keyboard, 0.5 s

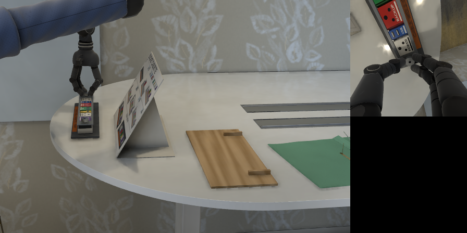R -354 603 2065, -1 100 1, -96 -2 29, 13, tips 0 -18 176, 15 17 177, -15 16 177. Base. Camera 1728, 1 32 95, 100 -2 0

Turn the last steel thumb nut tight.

> a1 s2 e46 x13
